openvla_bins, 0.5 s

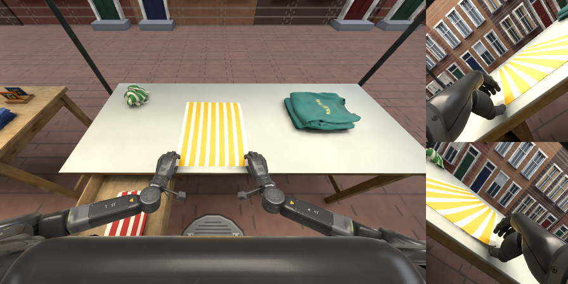R 166 100 687, -8 0 100, -11 -99 -1, 32, tips 15 23 124, 21 70 126, 4 70 125, -13 71 122, -27 73 109. L -174 100 687, 8 0 100, -12 99 1, 32, tips 15 -23 125, 21 -70 126, 4 -70 125, -12 -71 122, -28 -72 109. Base. Head 0 54. Camera 1445, 0 -58 -81

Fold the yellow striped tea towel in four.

134 130 110 118 131 130 85 128 128 128 128 128 128 128 128 128 128 128 128 128 128 128 122 131 110 118 126 125 85 128 128 128 128 128 128 128 128 128 128 128 128 128 128 128 128 128 128 128 128
